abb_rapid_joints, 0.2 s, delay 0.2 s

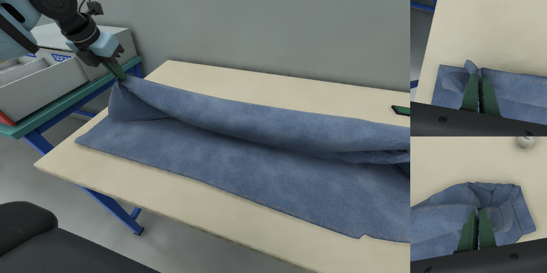R joints -2 121 46 101 100 -70 39, 575 -395 171, 41 -3 -91, -8 -100 0, 4. L joints 144 65 -92 97 88 -85 31, 588 406 160, 40 -1 -92, -1 -100 0, 4. Torso joints 295. Base. Head 18 46. Camera 226 25 376, 66 21 -72, 31 -95 0
T_ROB_R: MoveAbsJ [-2.2,121.0,45.5,100.8,100.2,-70.3,38.7], vmax, fine, tool0;
T_ROB_R: g_MoveTo 4.5;
T_ROB_L: MoveAbsJ [144.3,65.5,-91.9,96.9,88.2,-84.7,30.8], vmax, fine, tool0;
T_ROB_L: g_MoveTo 4.4;
Set_torso [294.7];
Set_base [0.0,0.0,0.0];
Set_head [18.0,45.9];

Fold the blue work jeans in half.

T_ROB_R: MoveAbsJ [-2.1,121.0,45.5,101.0,100.1,-70.4,38.8], vmax, fine, tool0;
T_ROB_R: g_MoveTo 0.0;
T_ROB_L: MoveAbsJ [144.4,65.5,-91.9,97.0,88.1,-84.9,30.9], vmax, fine, tool0;
T_ROB_L: g_MoveTo 0.0;
Set_base [-0.5,0.0,0.0];
